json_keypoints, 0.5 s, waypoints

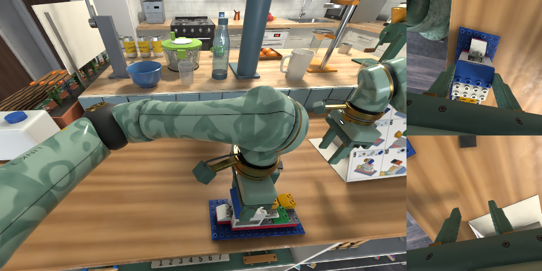R 581 -287 91, 0 1 -100, 100 8 0, 48. L 390 -36 102, 0 0 -100, 97 23 0, 62. Base. Head 10 42. Camera 214 14 435, 73 13 -67, 17 -98 0
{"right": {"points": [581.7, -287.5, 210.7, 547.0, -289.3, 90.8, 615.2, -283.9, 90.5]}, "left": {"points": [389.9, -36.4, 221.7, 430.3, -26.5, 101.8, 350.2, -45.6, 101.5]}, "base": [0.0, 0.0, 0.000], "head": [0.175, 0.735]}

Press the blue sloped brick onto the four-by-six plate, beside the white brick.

{"right": {"points": [581.8, -287.4, 210.6, 547.1, -289.2, 90.8, 615.3, -283.8, 90.5]}, "left": {"points": [391.0, -39.7, 220.0, 426.5, -30.5, 100.1, 355.7, -46.9, 99.9]}, "base": [0.2, 0.0, 0.000]}
